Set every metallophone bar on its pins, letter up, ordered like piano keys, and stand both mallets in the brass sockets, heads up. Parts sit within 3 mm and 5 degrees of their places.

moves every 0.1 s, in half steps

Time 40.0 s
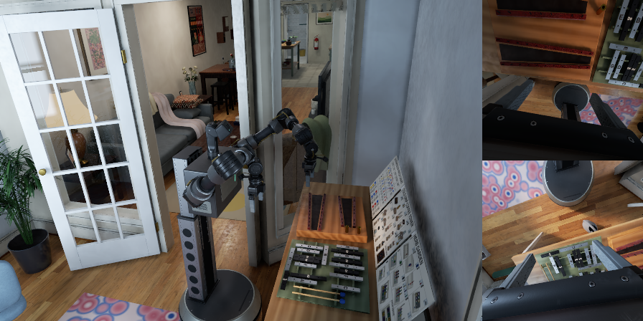C524 R504729619500600500538500593110e472645565 L585738693501600500462500407110e554657749

R496502500 L496502500
R496496500 L496496500
R497486501e512494499 L496486500e507492479
R497470503e513476499 L496470500e507476479
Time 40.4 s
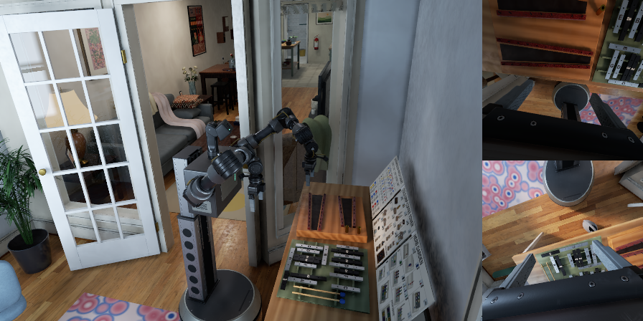C524 R505727618500600500538500593110e471644565 L585736693500600500463500407110e554656749

R495456502e513462501 L496454500e507462479
R495446502e506458501 L495444502e505456478
R495444502e506458501 L496444500e504456477
R495452502e511462500 L494452499e506460476
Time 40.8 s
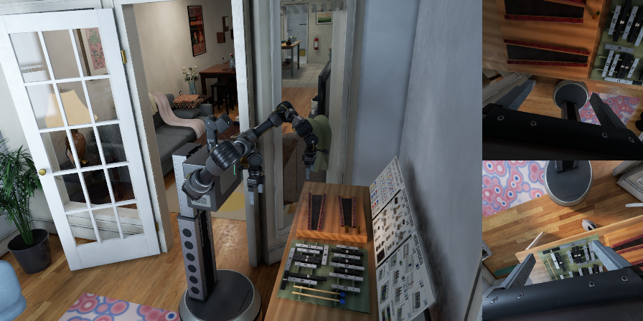C524 R504716619500600500538500593110e471634565 L585725693501600500463500407110e553646750

R497456501e513464499 L494456499e508462477
R497456501e513464499 L496456500e508464477
R497456503e511464500 L497456501e508464477
R495458502e513466499 L496460500e508466477
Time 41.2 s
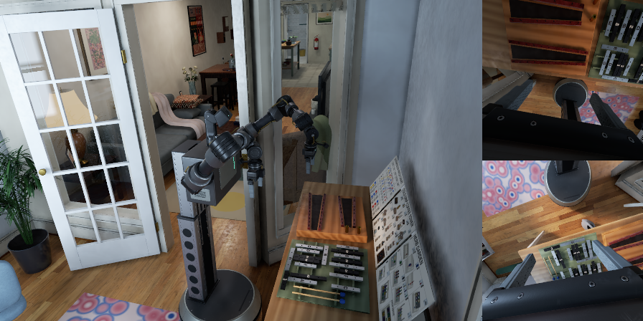C524 R504707619500600500538500593110e470625565 L585716693500600500463500407110e553637750

R495458502e513466499 L494458499e509464475
R495464502e516468498 L494464499e511466476
R497476503e520476500 L496476500e512476477
hold
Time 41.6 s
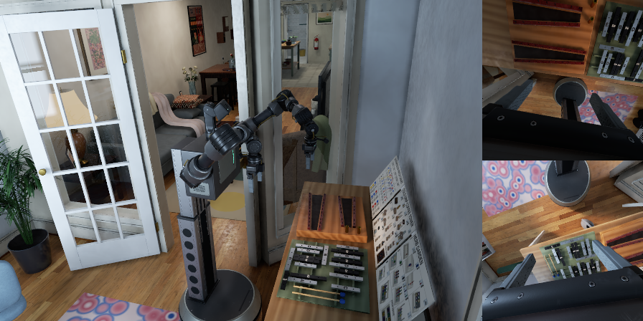C524 R504701619500600500538500593110e471617565 L585710693501600500463500407110e553629750

hold
L496502500
hold
hold
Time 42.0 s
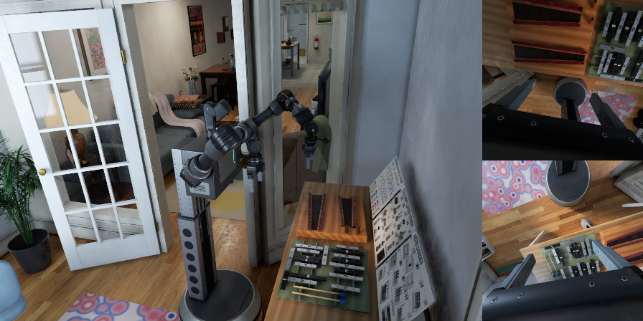C524 R504701619500600500538500593110e472617565 L585710693500600500463500407110e554629750

R490514493500520500460 L487492499501500498500
R488528488500540500460 L481486498503502499500e495486472
R484542482500558500460 L475480497504504500500e486474467
R481548478501566498460 L470476498505504498500e484474467
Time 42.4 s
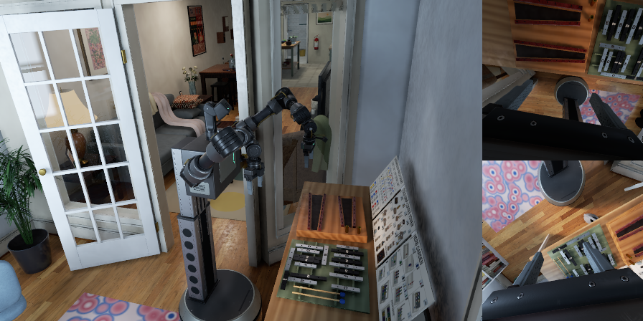C524 R503707616500600500562501578070e473619563 L582707693501600502461502408110e552625749

R482554477501572498460 L464472497505504498500
R486554476500572500465 L461470498507504499500
R493554477500572500500e521544477 L461468498507504499500
R500554476500572500500e520544476 L460466497507504499500e479470464
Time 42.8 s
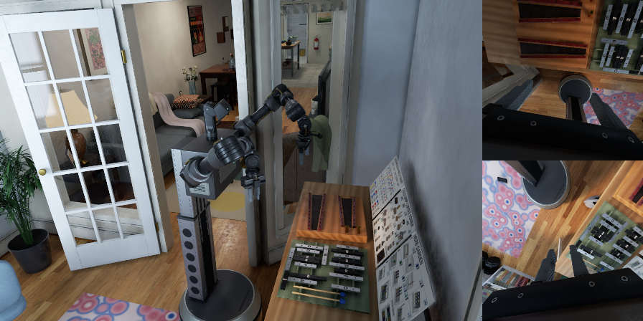C524 R501717611500600500592500539028e475626559 L575701692503600506459507409110e547620747

R501552474501572498500e517544477 L458462496507504499500e471462463
R499550473501572498500e517546477 L453458497507506499500e469462462
R496550474501572498500e514546478 L451458496507506499500e472470464
R498548475500574500500 L451458496509506500500e473472462
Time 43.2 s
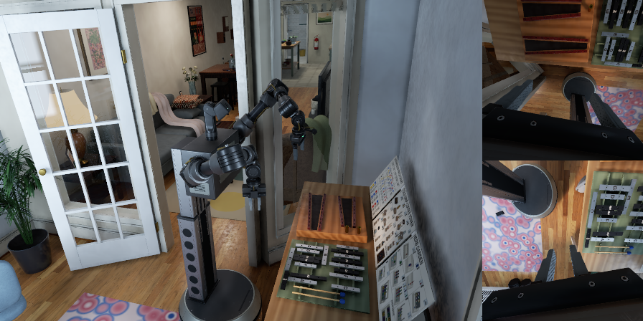C524 R502727605500600500599500490028e477633554 L567692691505599511455512411110e540611745

R498548475500574500500 L451458496509506500500e462464457
R495548476500572500500 L451458496510506498500e455462458
R490550474501572498500 L449456497508506497500e456468461
R488550473499572497500 L447456496508506497500
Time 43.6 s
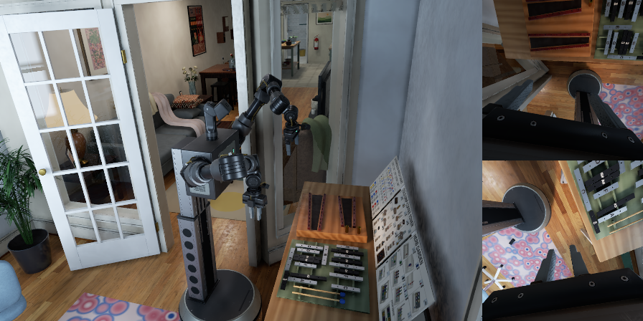C524 R501737600500600501582500443028e477640550 L558684691507598516452518414110e530603741

R486550472498572499500 L449456497509506500500
R485550474500572500500 L453458497509506500500
R484552473500572500500 L456460496507506499500
R481552474500572500500e494546475 L454462495507506499500e454476460
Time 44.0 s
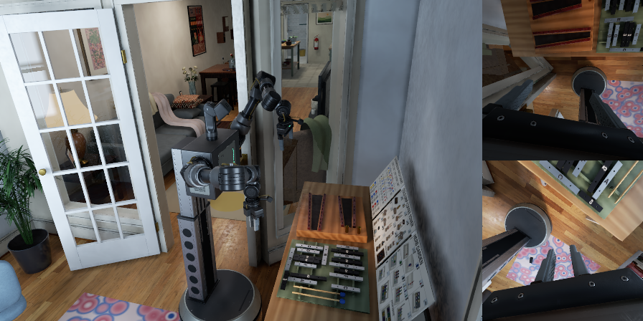C524 R499747594500600500545500411028e476649545 L550675690509597521448523417110e521597738

R476550476500572500500e494542480 L453462497507504499500e445472456
R475548478499572497500 L455464497507504499500e447478457
R472548479498574499500 L458466496507504499500e460486458
R474548480500572500500 L462470496507504499500
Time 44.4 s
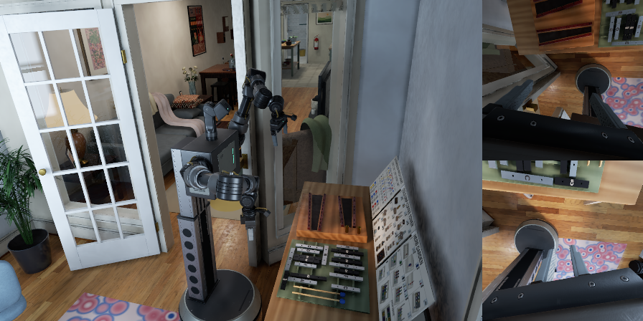C524 R494756589500600500496500400028e474657541 L542667689511596526446527420110e508591735

R471548481500572500500 L468472499507504499500
R469552482500572500500 L470476498504504500500
R463552484500572500500 L472480499504504500500
R461554485500572500500e479544479 L476484500
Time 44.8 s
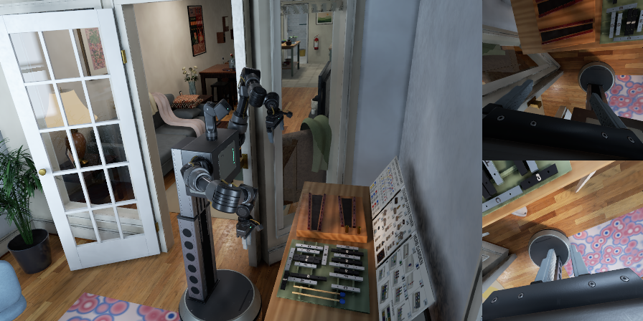C524 R488766586500600501449500414028e470666537 L537662689512595529444531423110e501589732

R458554486498572499500e478554481 L482492501503502499500
R457554487498572499500e471568481
R458554490500572500500e469562482 Le511506474
R461552489500570500500
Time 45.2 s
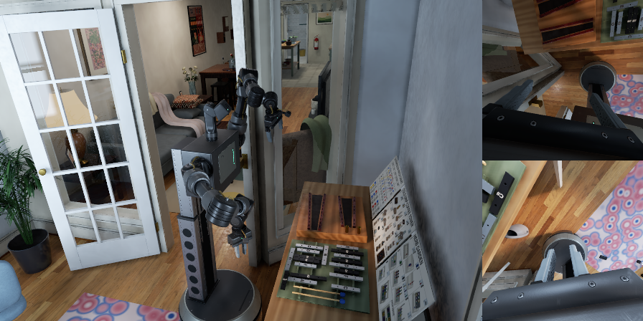C524 R480777583500600500414500449028e464678533 L536661689513595529444531423110e497589731

R472544490500560500500
R480536491500546500500e472540490
R489520495498528499500e480530491
Re490516498 Le515506476
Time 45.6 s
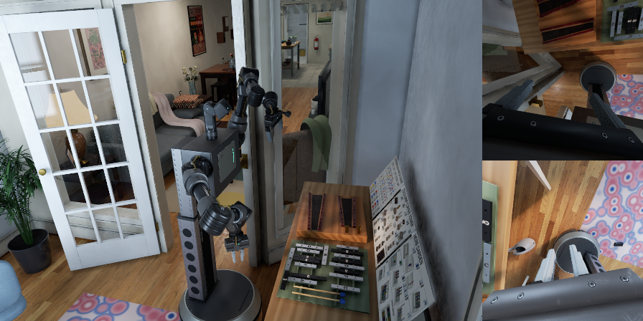C524 R477783581500600500403500475028e458685530 L536661689513595530444531423110e499588731

Le511510474
hold
R497500501
hold
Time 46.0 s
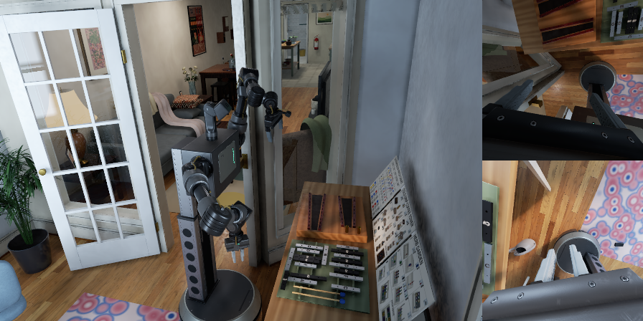C524 R477783581500600500403500475028e459686530 L536661689513595529444531423110e498589731

hold
hold
R495504502 L493504501
hold
L493504501
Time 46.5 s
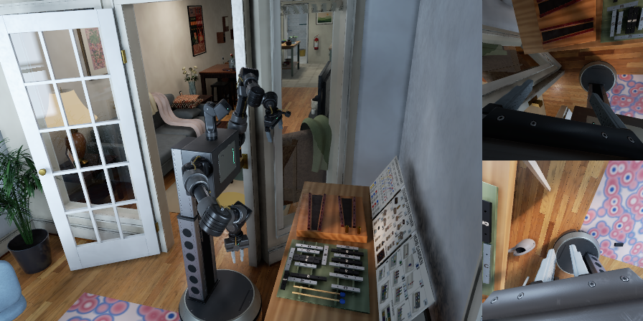C524 R477783581500600500403500475028e458686530 L536661689513595529444531423110e498588731

hold
hold
hold
B501500502
B503500509
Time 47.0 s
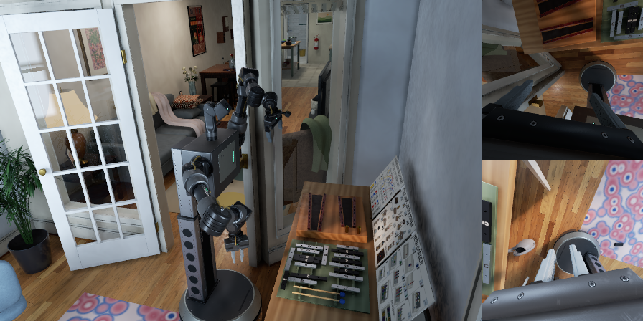C524 R477783581500600500403500475028e459686530 L536661689513595529444531423110e498588731

B505500519
B508500529
R500502504500500500500 B511500538
L498504504 B514501546
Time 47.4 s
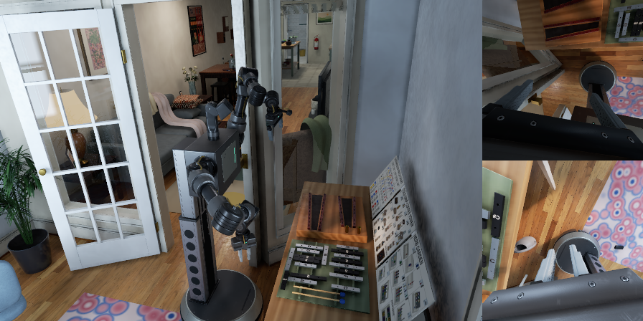C524 R488783584500600500405500468028e473686531 L538661695511595530450531419110e498588735

B517501554
L497504503500498500500 B518501560
R499502502 B520501566
B521501572
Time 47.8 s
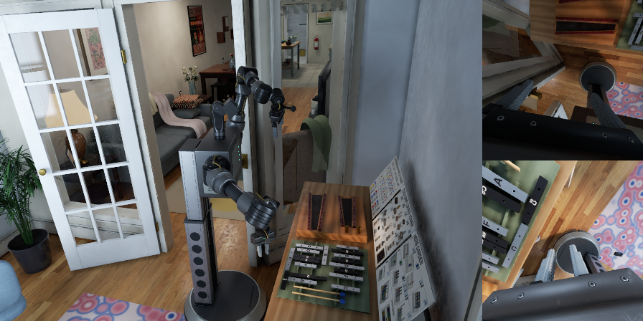C524 R512783592500600500412500452028e506686538 L542662711505595532465532412110e496588743

B523502578
R498500504 B524502583
B526502583
B527502584
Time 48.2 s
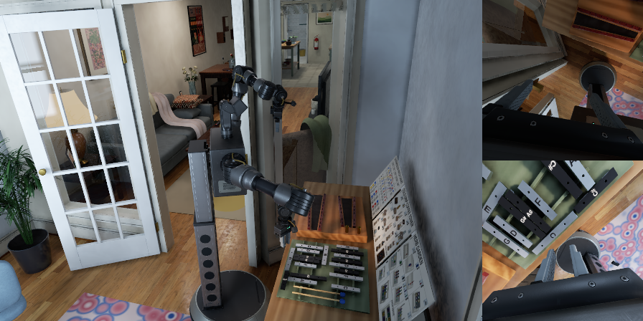C524 R542783611500600500426500433028e549686557 L543661733497595532487532406110e490588753

B526502584
R496502498 B525502585
B524502582
B524502577
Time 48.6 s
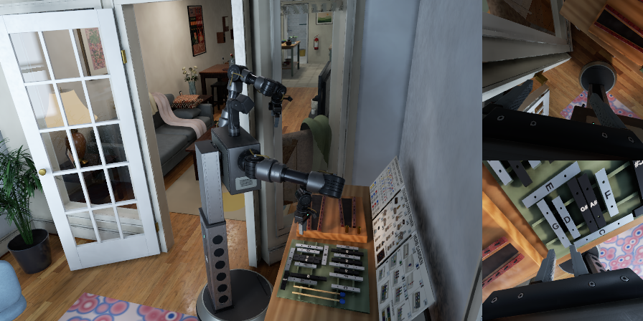C524 R567783636500600500445500417028e587686586 L538662755489595531510532406110e483588762

B522502574
B521502568
B518502566
B516502560
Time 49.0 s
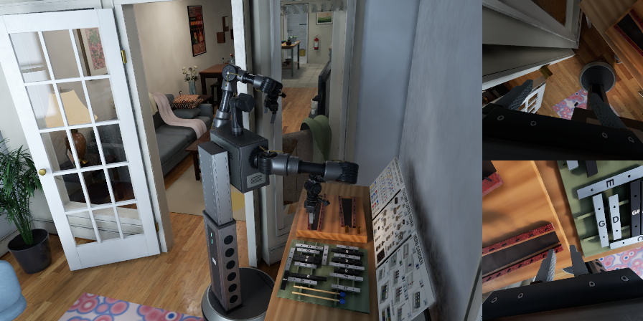C524 R585784661500600500463500407028e613686618 L533662771483594528529532410110e477589769

B514502549
R471488500 B512502539
B510501530
B507501521
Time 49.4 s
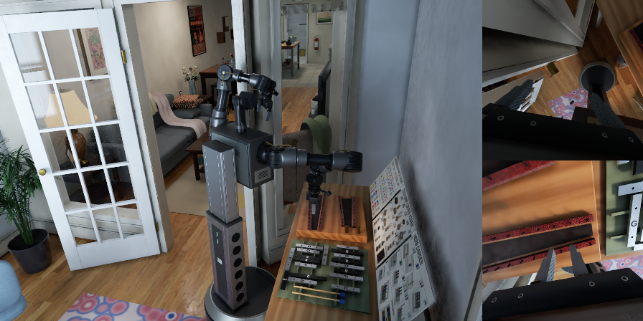C524 R588782681501600499475500403028e625686639 L522662785481595525541530414110e469589772

L516500474 B505501512
hold
R496500494
hold
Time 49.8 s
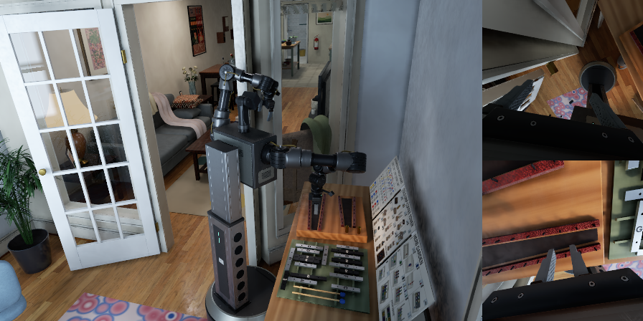C524 R592784681500600500477500403028e627687642 L525661782479594526542532415110e469588771

hold
hold
hold
hold
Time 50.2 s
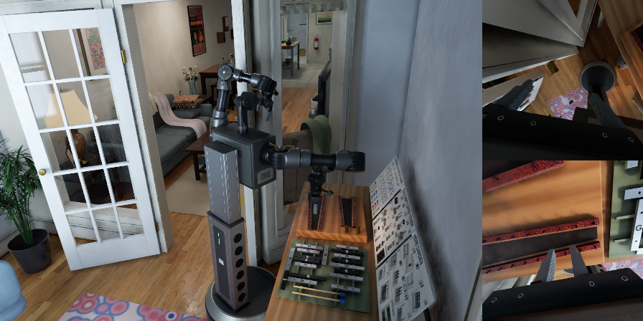C524 R591783682500600500477500403028e628686645 L523661784480595525542532415110e468589774

R495500502500500500500 L495504502
hold
hold
R497502488
